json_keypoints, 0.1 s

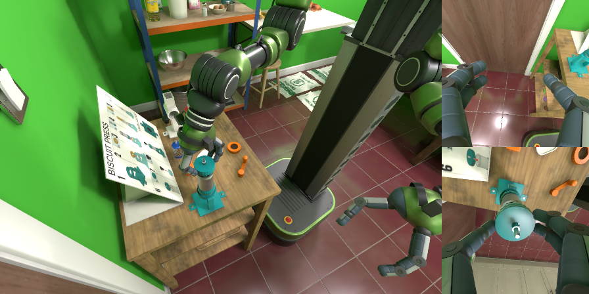R 606 7 224, -10 -2 -99, -97 -21 10, 50, tips 0 -35 145, 12 32 146, -12 33 146. L 437 355 243, 81 -9 -57, -11 -99 0, 82, tips 0 50 146, 12 -49 147, -12 -49 147. Base. Camera 743 302 662, -36 -55 -76, -85 53 1
{"right": {"points": [618.3, 10.0, 343.8, 640.2, 14.9, 220.8, 572.0, -0.1, 228.1], "thumb": [0.0, -35.1, 145.0], "index": [11.5, 31.9, 146.4], "middle": [-11.5, 32.6, 146.5]}, "left": {"points": [339.6, 366.0, 311.4, 431.5, 304.2, 242.6, 443.0, 405.4, 242.5], "thumb": [0.0, 50.1, 145.7], "index": [11.5, -48.8, 147.0], "middle": [-11.5, -48.8, 147.0]}, "base": [0.0, 0.0, 0.000]}

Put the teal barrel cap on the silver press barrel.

{"right": {"points": [619.1, 9.3, 336.0, 633.9, 12.7, 213.8, 579.8, 0.8, 219.6], "thumb": [0.0, -22.9, 142.8], "index": [11.5, 21.4, 144.4], "middle": [-11.5, 22.2, 144.6]}, "left": {"points": [339.7, 365.7, 311.6, 431.5, 303.8, 242.6, 443.0, 405.6, 242.6], "thumb": [0.0, 50.3, 145.7], "index": [11.5, -49.2, 147.0], "middle": [-11.5, -49.2, 147.0]}, "base": [0.1, 0.0, 0.000]}
